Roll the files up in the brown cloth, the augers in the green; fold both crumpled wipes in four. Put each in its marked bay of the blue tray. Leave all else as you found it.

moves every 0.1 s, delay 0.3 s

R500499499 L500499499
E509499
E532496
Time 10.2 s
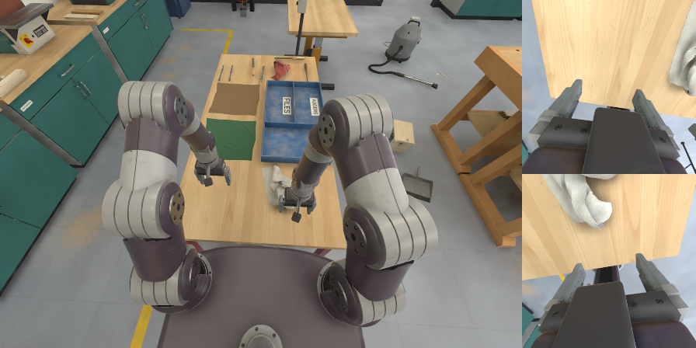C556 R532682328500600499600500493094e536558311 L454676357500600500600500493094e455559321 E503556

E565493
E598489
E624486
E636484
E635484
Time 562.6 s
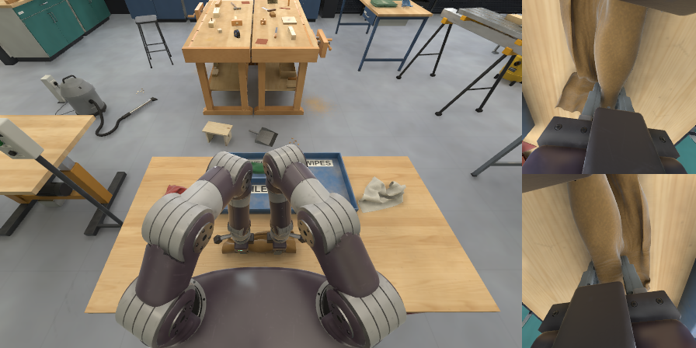C552 R517721323500600500501500600043e514595330 L481721323500600500499500400029e482594323 E500552

hold
hold
hold
hold
hold
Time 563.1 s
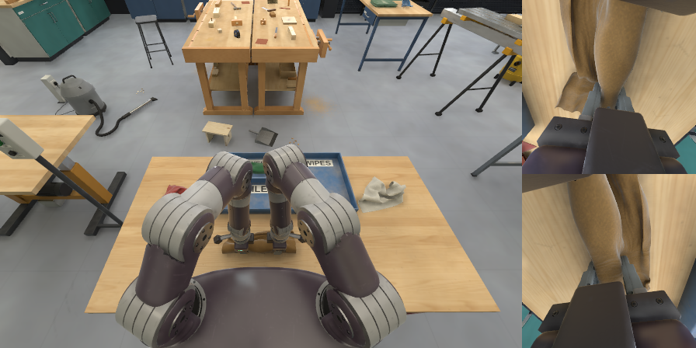C552 R517721323500600500501500600043e514595330 L481721323500600500499500400030e482594323 E500552

hold
hold
hold
hold
hold
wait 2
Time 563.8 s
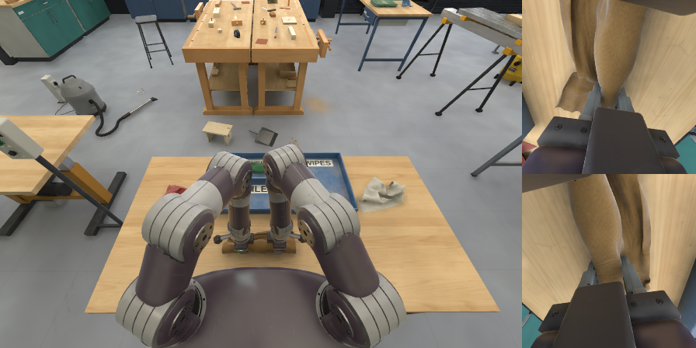C552 R517721323500600500501500600043e514595330 L481721323500600500499500400030e482594323 E500552

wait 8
R501501499500500500490
R501501499500500500490
R501501499500500500490
R501501499500501500490
L500499499
R501499499 L500497499
R501497499 L500495499
R500493500 L500493499
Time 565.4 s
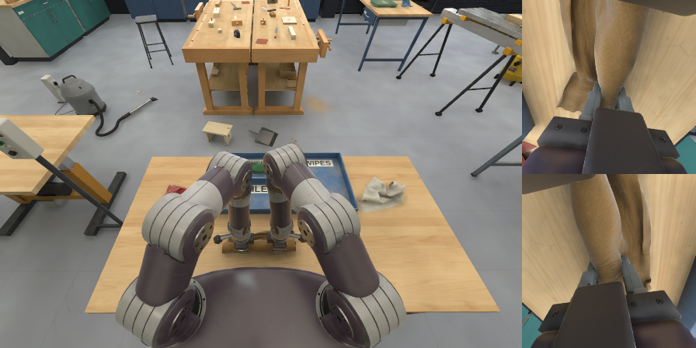C552 R517721323500600500500500600044e514595329 L481721323500600500499500400030e482594323 E500552

R500491500 L500491499
R500491499 L500490498
R500491499501500500500 L500491498500500500500
R500493500 L500493499
R500495500 L500495499
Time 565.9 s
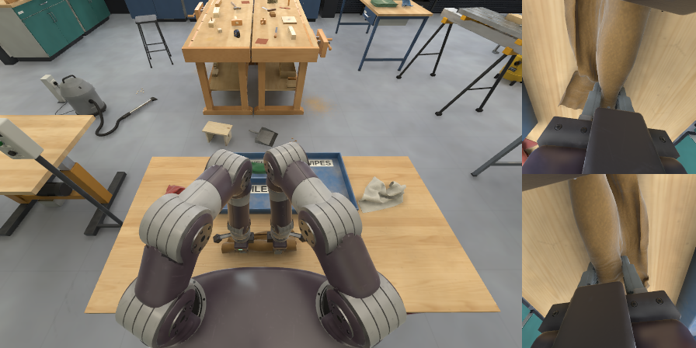C552 R517719323500600499501501600044e514592329 L481719323500600500499500400029e481592322 E500552

hold
L500499499
hold
hold
hold
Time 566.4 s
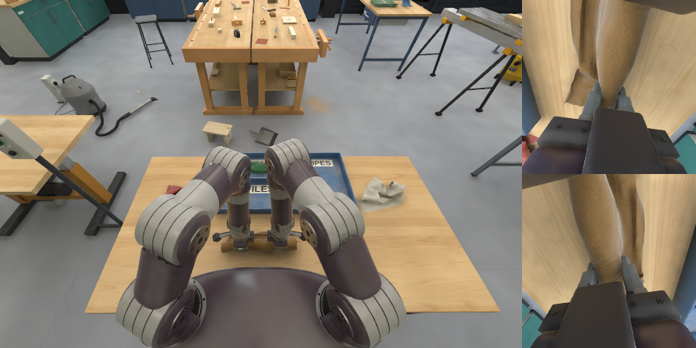C552 R517716323500600500501500600044e515590328 L481716323500600500500500400029e481589322 E500552

R500496501 L500496500
R500492502 L500492501
R500488503 L500488502
R500486503 L500486503
R500484504 L500485503
R500484504 L500485504
R500487503 L500487503
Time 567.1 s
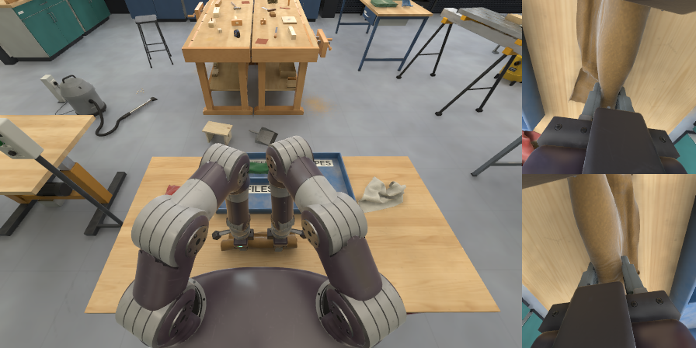C552 R517713324500600500500500600044e515587328 L481712324500600500500500400029e480586321 E500552

R500491502e501495497 L500491501e500492502
Re501496499 L500495500e501496503
R500498500
hold
hold
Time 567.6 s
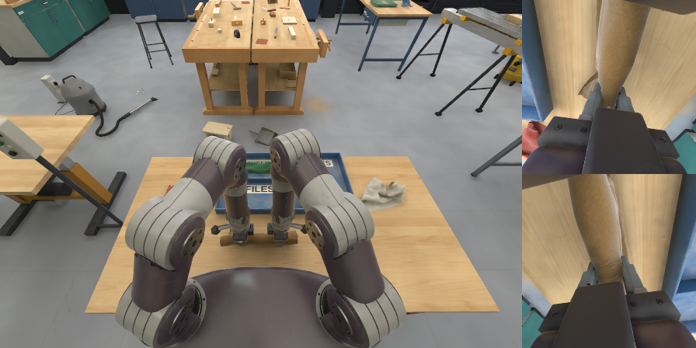C552 R517707326500600500501500600044e517580326 L481707326500600500500500400029e479580320 E500552

hold
hold
hold
hold
hold
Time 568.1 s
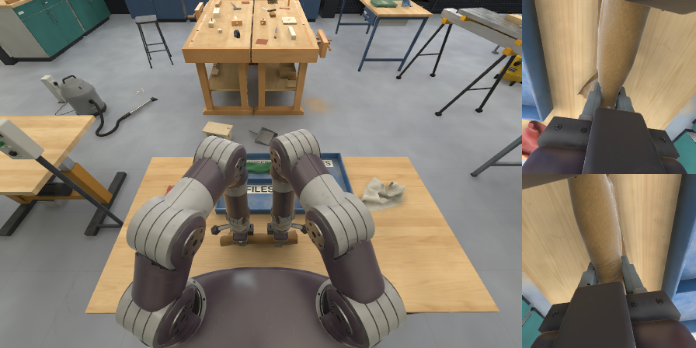C552 R517707326500600500500500600044e517580326 L481707326500600500500500400029e479580321 E500552

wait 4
R500498502 L500498501
R500496510 L500496510
R500493521 L501494520
R500490534 L501491533
R499489545 L501489544500500500500
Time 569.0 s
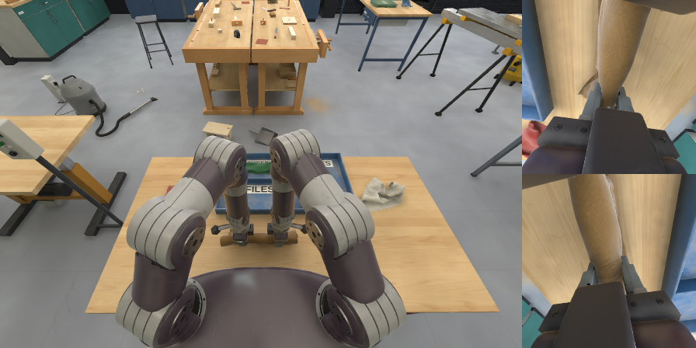C552 R517707326500600500501500600044e517580326 L481707327500600500500500400029e479580321 E500552

R500491549 L500491548
R500494550 L500495549
R500497550 L501498549
R500500549 L501501548
R500506543 L501506543
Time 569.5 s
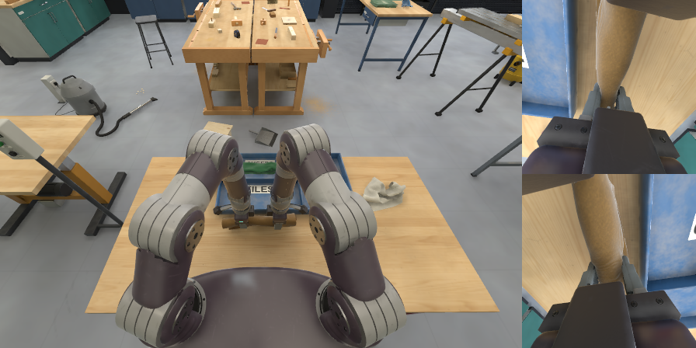C552 R517703343500600499501501600043e523579328 L481703343500600500500500400029e474579325 E500552

R500510537 L500511536
R500513530 L501514529
R500514525 L501515524
R500514521 L500515521
R500513519 L500514519
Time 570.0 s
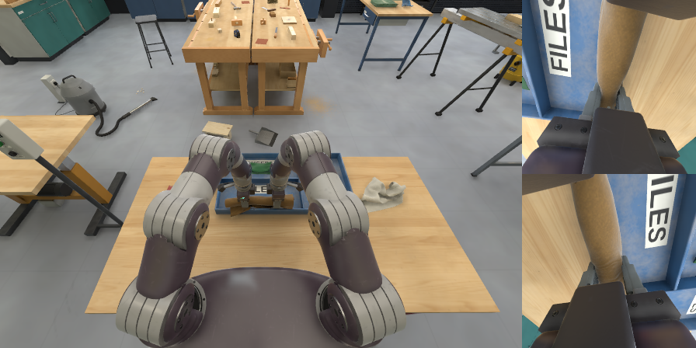C552 R518705368500600499501501600043e527589334 L481705368500600499500499400029e472590332 E500552

R500512518 L501513517
R500511517 L501512516
R500510515 L501511515
R500509513 L501511513
R500507510 L500508510
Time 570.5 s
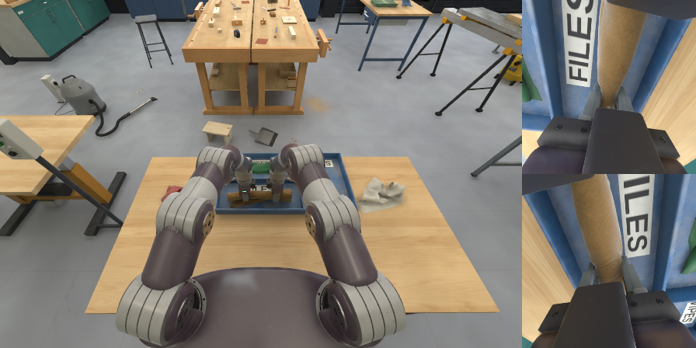C552 R518714382500600499501501600043e528604338 L481713382499600500500500400029e471604337 E500552

R500505507 L500505507
hold
R500499500 L501501500
hold
hold
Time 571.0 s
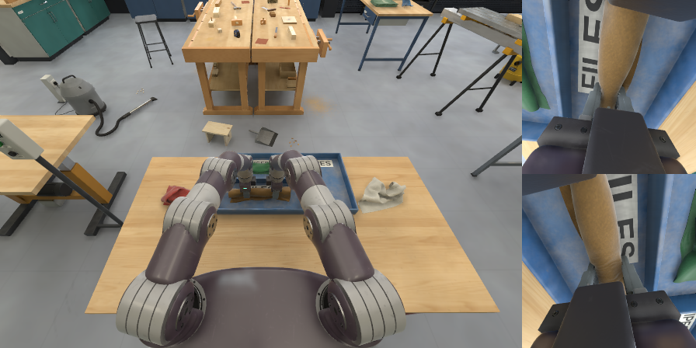C552 R518719389500600499501501600043e529615339 L481719389499600500500500400029e470615338 E500552

L500500498
hold
hold
R500500499500500500511 L500500498500500499513
hold
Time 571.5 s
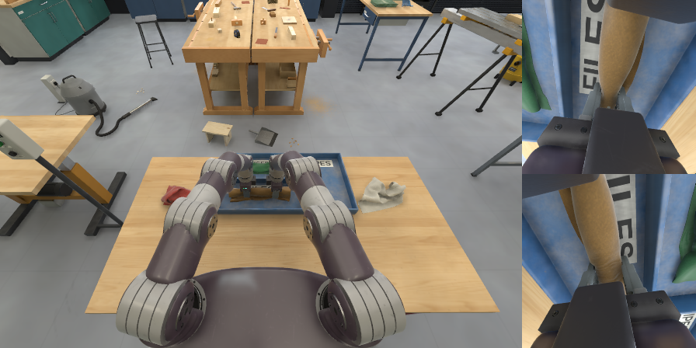C552 R518719389500600500501500600043e529615339 L481719390499600500500500400029e471616338 E500552

R500499499
hold
hold
hold
hold
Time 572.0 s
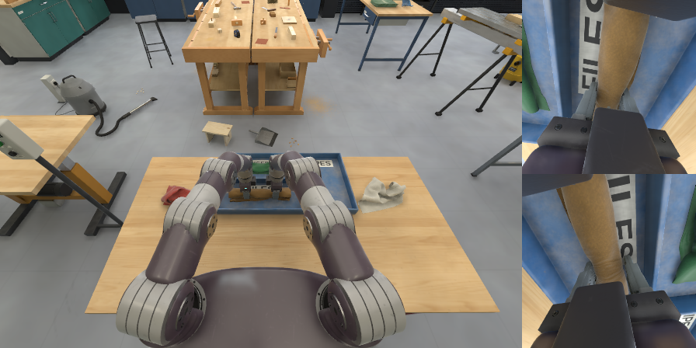C552 R518719389500600500501500600054e529616339 L481719389500600500500500400042e470615338 E500552

R500499498501500500518 L500499499500500500518
hold
R500499499
hold
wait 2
R500494499 L500494499
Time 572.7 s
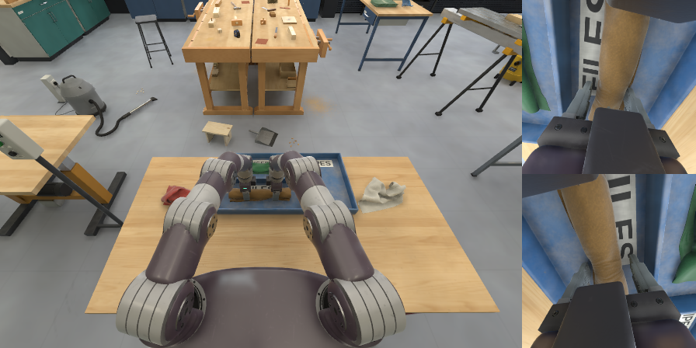C552 R518719389500600500501500600072e529615339 L481719390500600500500500400060e470616338 E500552

R500489499 L500489499
R500487499 L500487499
R500488498 L500488499
R500492499 L500492499
hold
hold
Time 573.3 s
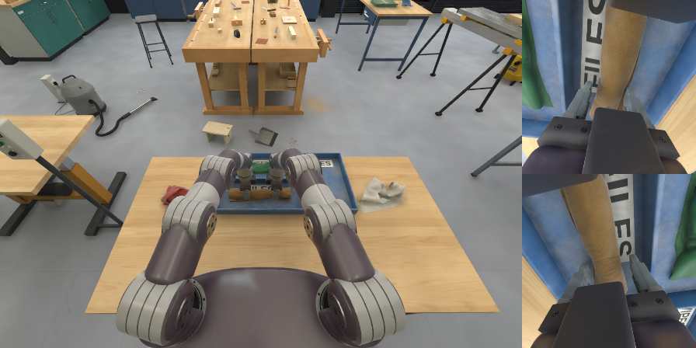C552 R518716389500600501501499600072e529612339 L481716390500600500500500400060e470612338 E500552

hold
R501492498500500500516 L499492498500500500528
R501484497 L499484497
R503476495 L497476496
R508473494 L492473495
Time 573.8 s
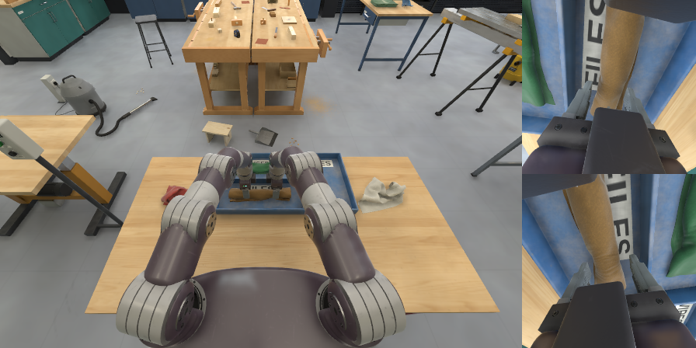C552 R518714390500600500501500600072e529610339 L481714390500600500500500400060e470611338 E500552

R521477492 L480476493
R534483490 L469483490
R539486490 L463486490
R540487489 L462487489
R540486489 L462487489
